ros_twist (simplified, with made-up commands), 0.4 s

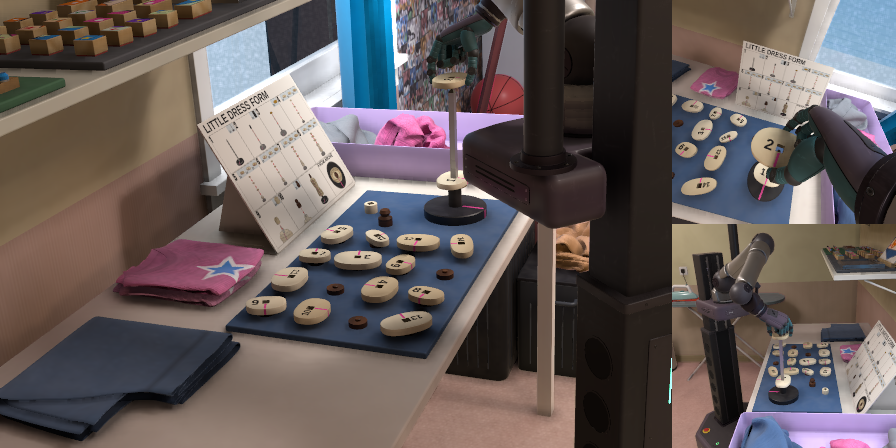R 584 -50 304, -26 31 -91, 77 63 0, 42, tips 15 7 125, 15 83 126, 6 45 65, -10 42 58, -22 41 53. Base. Camera -1131 863 783, 87 -33 -37, -38 -92 -7

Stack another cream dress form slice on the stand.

twist: {linear: {x: -0.001, y: -0.002, z: -0.117}, angular: {x: 0.00, y: 0.00, z: 0.00}}
gripper: {position: 0.027}
thumb: {thumb_x: 0.000, thumb_y: 0.000, thumb_z: 0.000}
index: {index_x: 0.000, index_y: 0.000, index_z: 0.000}
middle: {middle_x: 0.000, middle_y: 0.000, middle_z: 0.000}
ring: {ring_x: 0.000, ring_y: 0.000, ring_z: 0.000}
little: {little_x: 0.000, little_y: 0.000, little_z: 0.000}
cmd_vel: {linear: {x: 0.000, y: 0.000}, angular: {z: 0.000}}
